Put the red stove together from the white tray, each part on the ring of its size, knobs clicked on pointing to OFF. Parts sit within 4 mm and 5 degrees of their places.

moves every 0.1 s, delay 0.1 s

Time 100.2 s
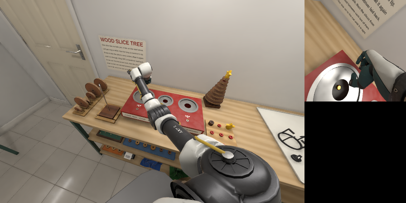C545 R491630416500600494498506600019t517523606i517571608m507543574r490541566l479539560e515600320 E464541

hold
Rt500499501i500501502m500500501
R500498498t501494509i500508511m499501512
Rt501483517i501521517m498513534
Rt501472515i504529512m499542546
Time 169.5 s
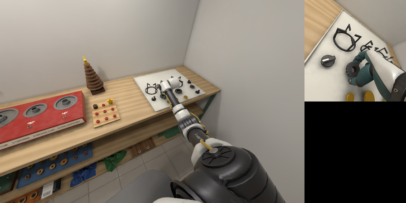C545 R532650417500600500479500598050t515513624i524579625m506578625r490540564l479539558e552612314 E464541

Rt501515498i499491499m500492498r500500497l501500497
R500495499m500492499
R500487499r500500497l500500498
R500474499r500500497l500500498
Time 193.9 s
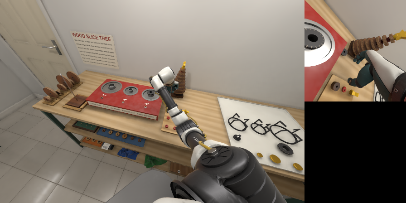C545 R541625391523596486531506595059t515510624i523583625m507583625r490540566l479539560e552616310 E465541

hold
hold
hold
hold
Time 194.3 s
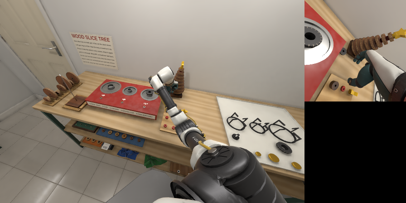C545 R540625392523596486530506595059t515510624i523583625m507583625r490540566l479539560e548616312 E464541

hold
hold
hold
hold
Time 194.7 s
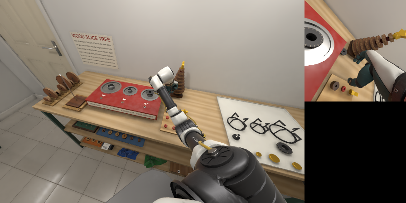C545 R540625392523596486531506595059t515510624i523583625m507583625r490540566l479539560e549616311 E464541

R499508508
R498518517
R497531528
R497535533
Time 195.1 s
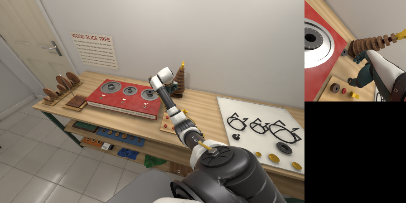C545 R540628395523596486530507595059t515510624i523583625m507583625r490540566l479539560e547616312 E464541

R497537530
R497533521
R497525511
R498517505
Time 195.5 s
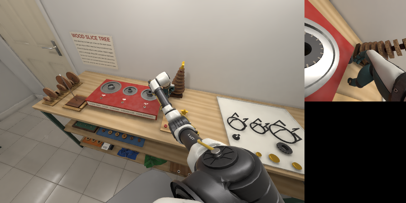C545 R538642406523596485531507595059t515510624i523583625m507584625r490540566l479539560e540613314 E464541

R499509502
R499506500
hold
hold
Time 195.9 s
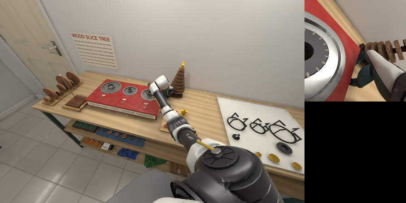C545 R538648408523596486530506595059t515510624i523583625m507583625r490540566l479539560e538613314 E464541

hold
R500499497
R500499496i501501501m500501500
R500499493
R500499490
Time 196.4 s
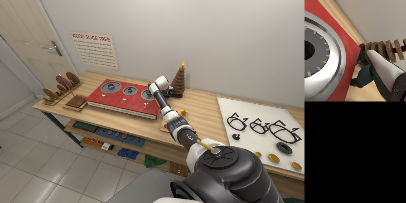C545 R538648408523596487530506595059t515510624i523584625m507584625r490540566l479539560e539614314 E464541

R500499487m499500500
R500499486
R501499484i500498500
R501499484
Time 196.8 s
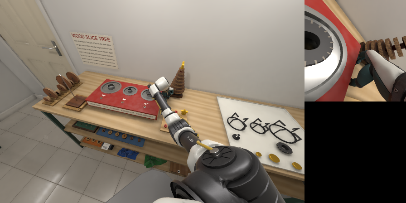C545 R538648404523596487530506595060t515510624i524586626m506584625r490540566l479539560e541616311 E464541

R500499483m501499500
R500499484i499497499
R500499484
R501499485
